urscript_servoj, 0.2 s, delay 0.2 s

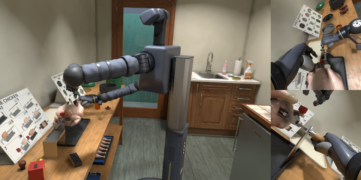R joints 40 7 -70 64 -65 -14 109, 627 134 78, 53 45 -71, 55 46 70, 0, tips 49 80 85, 20 39 67, 4 38 67, -10 34 61, -20 32 58. L joints 75 61 -83 109 70 -51 19, 542 216 214, 0 0 -100, -84 55 0, 11, tips 15 -28 124, 15 -65 126, 6 -44 74, -10 -41 66, -22 -39 59. Torso joints 823. Base. Camera -395 1114 613, 45 -85 -27, -88 -48 4
servoj([0.7024, 0.1216, -1.2279, 1.1111, -1.1324, -0.2394, 1.8996]) # right
rq_move(255) # right
set_thumb([0.049, 0.080, 0.085]) # right
set_index([0.020, 0.039, 0.067]) # right
set_middle([0.004, 0.038, 0.067]) # right
set_ring([-0.010, 0.034, 0.061]) # right
set_little([-0.020, 0.032, 0.058]) # right
servoj([1.3083, 1.0603, -1.4458, 1.9062, 1.2149, -0.8947, 0.3385]) # left
rq_move(225) # left
set_thumb([0.015, -0.028, 0.124]) # left
set_index([0.015, -0.065, 0.126]) # left
set_middle([0.006, -0.044, 0.074]) # left
set_ring([-0.010, -0.041, 0.066]) # left
set_little([-0.022, -0.039, 0.059]) # left
set_torso([0.823])
set_base([0.000, 0.000, 0.0000])

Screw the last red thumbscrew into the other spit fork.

servoj([0.6507, 0.1072, -1.1539, 1.0769, -1.6736, -0.2250, 2.3816]) # right
set_thumb([0.046, 0.087, 0.076]) # right
set_index([0.020, 0.039, 0.060]) # right
set_middle([0.004, 0.041, 0.065]) # right
set_ring([-0.011, 0.037, 0.059]) # right
set_little([-0.019, 0.035, 0.056]) # right
servoj([1.2778, 0.9593, -1.4220, 2.0122, 0.7904, -1.2754, 1.1775]) # left
rq_move(224) # left
set_index([0.015, -0.066, 0.126]) # left
set_base([0.000, 0.000, 0.0004])
